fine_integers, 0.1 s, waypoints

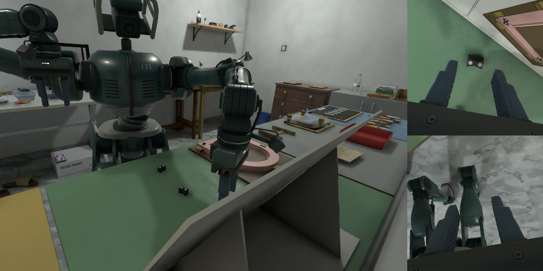R 260 -210 184, 0 0 -100, 0 -100 0, 41. L 620 172 49, 0 0 -100, 68 -73 0, 44. Base. Camera 964 -37 337, -86 36 -36, 36 93 6
25979,-21027,18423,-31405,-51,27,4100,61999,17181,4857,29176,11546,27,4392,0,0,0

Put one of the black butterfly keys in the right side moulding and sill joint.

26031,-20977,18415,-31402,-51,37,4100,62160,17157,2609,29207,11605,1,3392,-40,-14,-5
